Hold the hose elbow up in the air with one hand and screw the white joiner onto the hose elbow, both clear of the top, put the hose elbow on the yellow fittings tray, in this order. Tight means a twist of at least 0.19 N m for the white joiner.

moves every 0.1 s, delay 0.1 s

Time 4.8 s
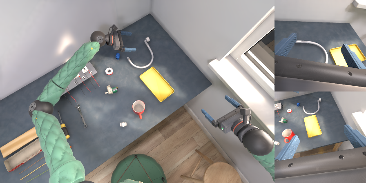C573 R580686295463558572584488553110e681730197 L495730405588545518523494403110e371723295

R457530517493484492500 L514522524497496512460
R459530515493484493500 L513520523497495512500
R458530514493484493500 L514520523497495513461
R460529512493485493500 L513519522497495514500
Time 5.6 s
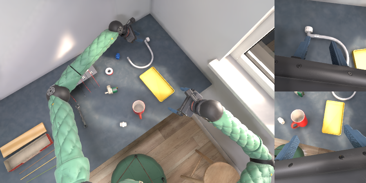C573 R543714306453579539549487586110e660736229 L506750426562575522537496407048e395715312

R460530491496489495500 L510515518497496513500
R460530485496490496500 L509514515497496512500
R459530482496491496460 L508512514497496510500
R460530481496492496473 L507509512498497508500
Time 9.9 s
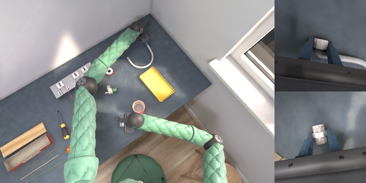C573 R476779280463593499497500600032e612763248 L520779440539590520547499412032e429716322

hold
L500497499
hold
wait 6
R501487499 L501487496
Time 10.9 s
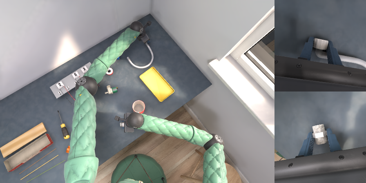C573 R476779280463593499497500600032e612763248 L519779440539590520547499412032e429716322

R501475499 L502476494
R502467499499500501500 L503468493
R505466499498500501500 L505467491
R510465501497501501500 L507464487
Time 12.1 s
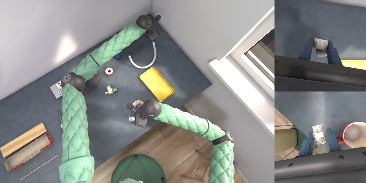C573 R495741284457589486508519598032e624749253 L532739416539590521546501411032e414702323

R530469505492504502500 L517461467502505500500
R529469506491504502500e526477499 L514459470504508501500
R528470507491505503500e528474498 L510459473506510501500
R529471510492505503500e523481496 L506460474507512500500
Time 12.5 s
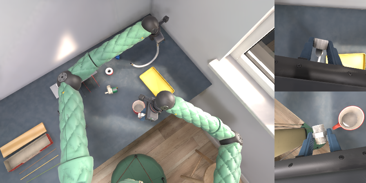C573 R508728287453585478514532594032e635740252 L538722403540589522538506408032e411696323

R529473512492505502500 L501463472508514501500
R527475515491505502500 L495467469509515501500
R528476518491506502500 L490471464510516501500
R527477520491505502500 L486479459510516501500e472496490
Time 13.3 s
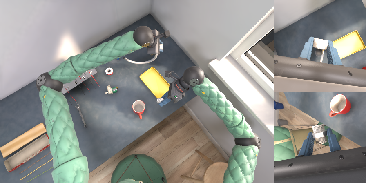C573 R532708304442574465525557579032e648725250 L530701371550582527494535406032e387689314

R523480524492505502500 L481490452509516501500
R517481525492504502500 L481490454509515500500
R510484524493504502500 L482491457508514500500
R501487522495504501500 L485492463507513501500
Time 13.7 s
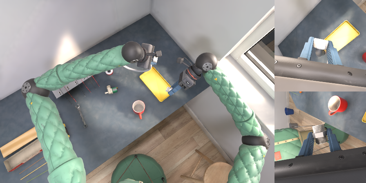C573 R541700315437567460528567569032e647720252 L522698351555579527473547416032e373689306

R493489520496503501500 L488493468506511501500
R484492518 L492494476504508501500
R478494516499501500500 L494496483503505500500e492498494
R476496514 L497497490502503500500
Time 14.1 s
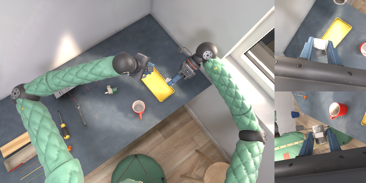C573 R536696324435564459529571564032e640717259 L517695339558577525461553425032e366688301

R477498511
R480498508
R484497507
R488497505
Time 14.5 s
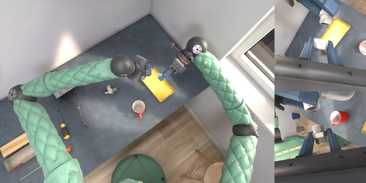C573 R526695330435564459530571564032e634716265 L516695338559577525460554426032e365687301

R492498503
R496499500
R499499499
hold
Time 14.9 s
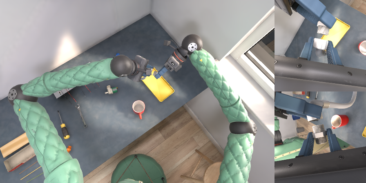C573 R523695331435564459530571564032e632715266 L516695338559577525460554426032e365687301

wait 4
L501499498
hold
hold
hold
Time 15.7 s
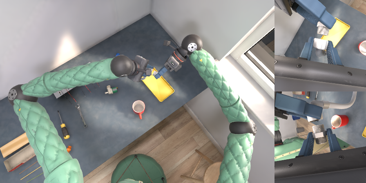C573 R523695331435564459530571564032e632715266 L516695338559577525460554426032e365687301

hold
R499497499
R497496500
R495497500
R495498501
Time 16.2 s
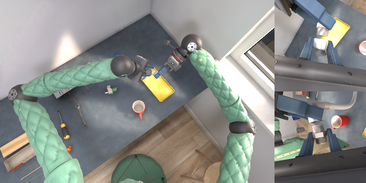C573 R522695331435564459530571564032e630715267 L516695338559577525460554426032e365687301

R496498501
R497498500
R498498499
R499498499500500501500
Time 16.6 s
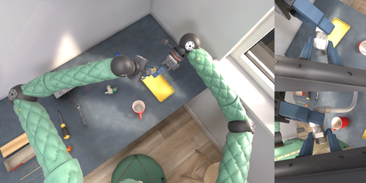C573 R520695332435564459530571564032e629714268 L516695338559577525460554426032e365687301

R498498499498500502500 L501498499502500499500
R499498499494500503500 L502498499505500498500
R499497498489500506500 L502498498509501496500
R498497498485500508500 L502498498511501494500
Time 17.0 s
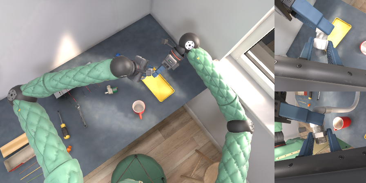C573 R520694332433559455527576559032e628717268 L516695338560575528462558428032e364688299

R498497498484500509500 L502498499512501494500
R499497499484500509500 L502497499513501494500
R499497498484500509500 L502498498513501494500
R499497498483500508500 L502498498512501493500
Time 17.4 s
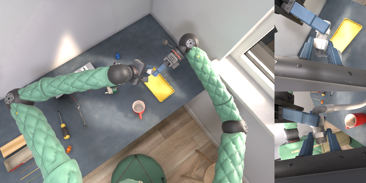C573 R520694332428538442516590540032e624725267 L516695339567562541467574441032e359691295

R499496498483500508500 L502497498512501493500
R499496499484500509500 L502497499513501494500
R500497499486500508500 L502498499511501495500
R501498498489500506500 L502498498508500496500
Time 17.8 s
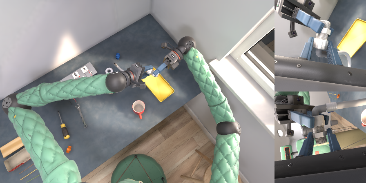C573 R520693332425515435505598517032e620732265 L516694339572548550474586456032e355695291

R503498497494500504500 L502498498505500498500
R505498496
hold
R504498497500500500500
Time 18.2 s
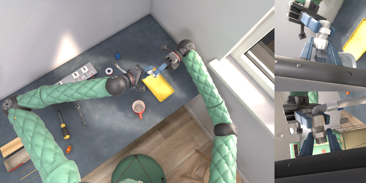C573 R520693331424507435501600509032e620735264 L517694339574543552476589461032e355696290

hold
hold
hold
R501498499
R499498500500499500512
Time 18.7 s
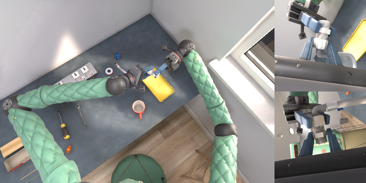C573 R520693331424507435501600509032e620735264 L517694339574543552476589461032e355696290

hold
hold
hold
R500499498500501501500 L501498498
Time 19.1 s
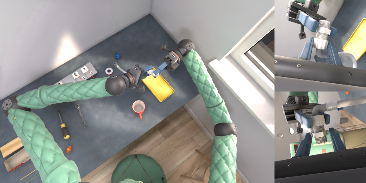C573 R520693332425507434501600509044e619734264 L516694339574543552476589460032e355696290

R500499499500506501500
R499498499500512501500
R499498499500516501500 L501498498499500500500
R499498500500519502500
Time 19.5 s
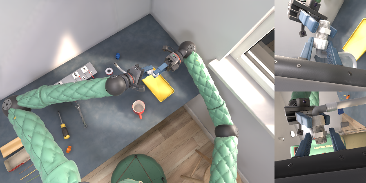C573 R519693332416506446501600509044e624738260 L516694339574543552476588460032e355696290

R499498500500520502500 L501498498498500501500
R500499500500519502500 L501499498498500502500
R500499500500519502500 L500499499497500502500
R500499501500520502500e512516480 L500499499497500502500e503496504
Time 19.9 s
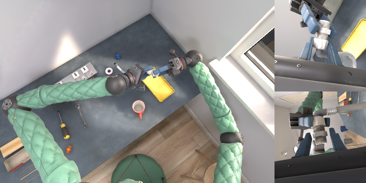C573 R519693332404503473501600509044e633744250 L516694339573546550475587457032e355695291

R500498501501519502500 L500499498497500502500
R500498500501519502500 L501498498496500502500
R501499500500519502500 L501498499495500503500
R502499500500519502500 L501499499495500503500
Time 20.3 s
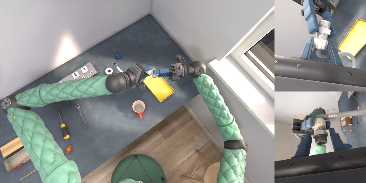C573 R518693333400501498501600509044e640748241 L516694339572551548473584452032e356693292

R502498500500519502500 L501499498495500503500
R502499501500520502500 L500498498495500503500
R502499501500519502500 L500498498495499503500
R502499500500518502500 L500499498495499503500
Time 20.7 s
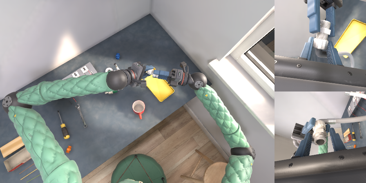C573 R519693334404498529501600509044e649746234 L516695339569558543469578445032e358691294

R502498499500515501500 L500499498495500503500
R502498499504511499500 L500498498495500503500
R502498499520507491500 L501499498494500503500
R501499498537503482500 L501499499494500503500
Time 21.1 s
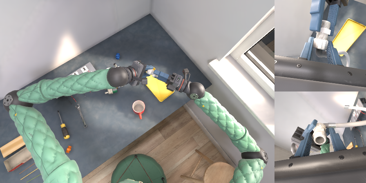C573 R520693334411497545507598521044e656740231 L516695338566564538466571439032e360690296

R501498499545502478500 L500499499495500503500
R500499499548502477500 L500498498495500503500
R500498498546502477500 L501498498495499503500
R500498498547502476500 L501498498495499503500
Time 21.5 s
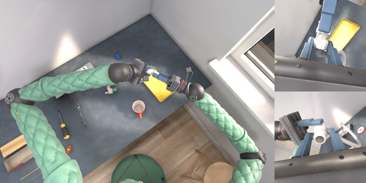C573 R520693335411496545533563570044e654744230 L516695338564569534464566434032e362689298

R500498498547502476500 L501499498496500503500
R500499498546502477500 L500499498496500502500
R501498498547502476500 L500498498496500502500
R501498498547501476500 L500498498497500502500
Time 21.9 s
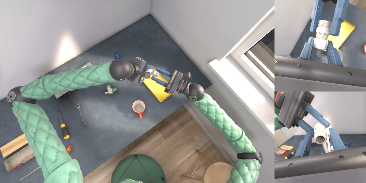C573 R520693334411496546546490588044e652747230 L516695338561574529462560429032e364689299

R500498498547501476500 L501498498497500502500
R500499499546502477500 L501498499498500502500
R500498499547502477500 L501498499498500501500
R500498498547502477500 L500499498498500501500
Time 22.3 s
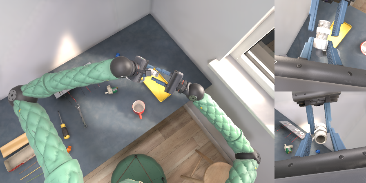C573 R520693335411497545531422555044e650749230 L516695338559576526460556427032e365688300

R500498498546502476500
R501499498544502478500
R501498498527501486500
R500499498510500495500
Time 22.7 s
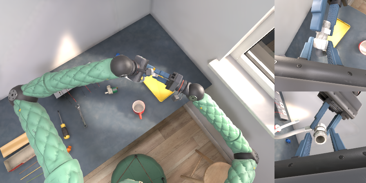C573 R520693334411496545501400494044e649750230 L516695338559577525460554426032e365688301

hold
R500499499500500500460
R501498499500500500460
R501498498500500500460
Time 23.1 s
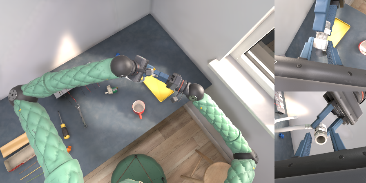C573 R520693335411497545499400491044e649750230 L516695338559577525460554426032e366688301

R501498498500500500461
hold
hold
hold
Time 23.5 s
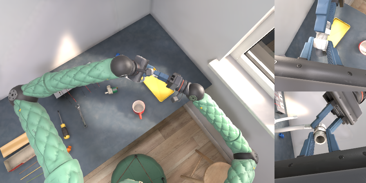C573 R520693334411497545499400491028e649750230 L516695338559577525460554426032e366688301

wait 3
R500499498479499510500 L501498499502500499500
R500499498459499521500e500498502 L501497499504500498500
R500499498451498525500 L501497499506500498500
R500499498451498525500 L501497498506500497500e497501497
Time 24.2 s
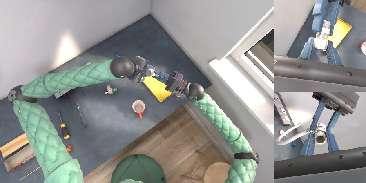C573 R520693334411496545523410537028e650749230 L516695338560575528461559429032e364689300

R500499498450498525500 L501497499505500497500
R500498499450498525500 L501497499505500497500
R500499499451498524500 L501497499506500497500
R500499498450498525500 L501497499506501497500
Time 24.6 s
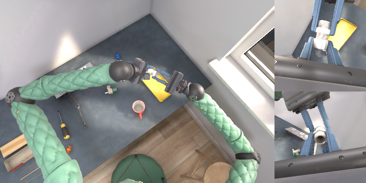C573 R520693335411496545545481587028e651747230 L516695338564569535464567435032e362689298

R500499498451498525500e502495502 L501497499505501498500
R500499498451498525500 L501497498505500497500
R500499498450498525500 L501497498506500497500
R500499498450498525500 L501497499506501497500
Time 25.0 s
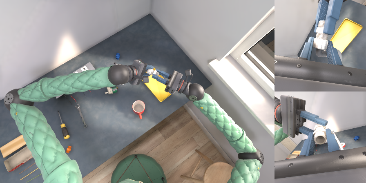C573 R520693334411496545534560572028e653744230 L516695338566563540466573440032e360690296

R500499499451498525500 L501497499505501497500
R500499498451497524500 L501498499505500497500
R500499498451497524500 L501497498505500497500
R500499498451498525500 L501497498505501497500
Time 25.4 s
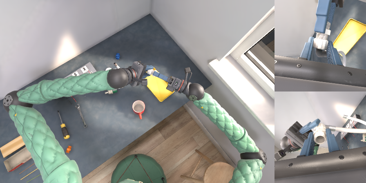C573 R520693335411497545506598520028e655741231 L516695339568558544469578445032e358691294

R500499498451498525500 L501497499505501497500
R500498498451498525500 L500497499505501497500
R499498498451498525500 L500497499505501497500
R500499498451498525500 L501497498506500497500
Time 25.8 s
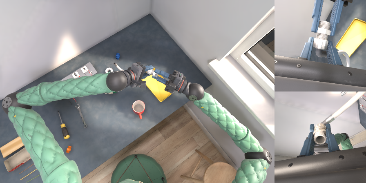C573 R519693335411497545471581450028e659736232 L516695339571553547471582451032e357693292

R500499498450498525500 L501497498506500497500
R500499498450498525500 L501498498505500497500
R500498499451498525500 L501497499505500497500
R500498499455498523500 L501497499505500497500
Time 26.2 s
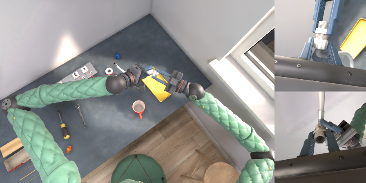C573 R519693335411497545455511411028e662728232 L516694339573546551475587458032e355695290

R500499498472499514500
R500499498490500505500
hold
hold
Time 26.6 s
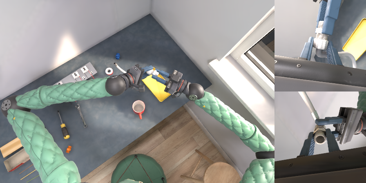C573 R519693335411497545456483412028e664724233 L516694339573544552476588460032e355695290

R500498498500500500516
hold
hold
R501498499
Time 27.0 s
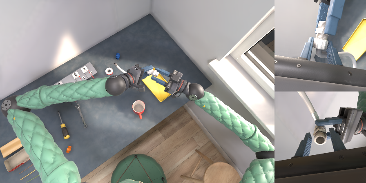C573 R519693335411497545456483412044e664724233 L516694339574543552476589460032e355695290

R501498499504501498500
R500498498521501490500
R500498498539501480500
R500499498547502476500 L501499498499500501500
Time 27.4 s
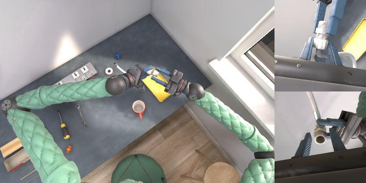C573 R520693335411497545456526414044e662728232 L516694339574543552476588460032e355695290

R500498498549502476500 L501499498498500501500
R500498498550502476500 L501499498497500502500
R500499499549502476500 L500498499497500502500
R500498499549502475500 L501498498496500502500
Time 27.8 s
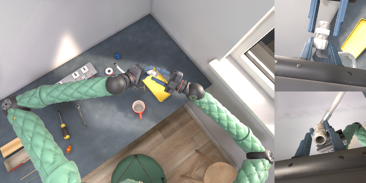C573 R519693335411497545473584452044e658737231 L516694339573547550474586456032e355694291

R500498498549502476500 L501499498496500503500
R501498498549502476500 L501498498495500503500
R501499498549502476500 L500498498494500503500
R500498498549502475500e493509501 L500499498494500503500e506494506
